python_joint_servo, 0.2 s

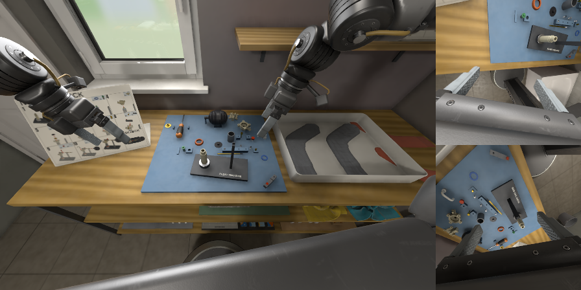R joints 132 43 -115 120 -59 32 113, 450 -215 1097, 0 31 -95, -87 48 15, 110. L joints 130 48 -112 120 -65 32 -32, 450 245 1097, 0 -31 -95, -34 -89 29, 110. Torso joints 709. Base. Head -9 50. Camera 127 -13 1401, 64 -10 -76, -16 -99 0
right.servo_j([2.300, 0.756, -2.003, 2.102, -1.038, 0.554, 1.978])
right.gripper.move(0.110)
left.servo_j([2.276, 0.835, -1.954, 2.090, -1.140, 0.567, -0.561])
left.gripper.move(0.110)
torso.move(0.709)
base.move(0.000, 0.000, 0.000)
head.move(-0.163, 0.865)

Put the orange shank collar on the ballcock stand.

right.servo_j([2.257, 0.698, -2.005, 2.064, -1.027, 0.524, 1.985])
right.gripper.move(0.070)
left.servo_j([2.273, 0.835, -1.956, 2.085, -1.140, 0.566, -0.566])
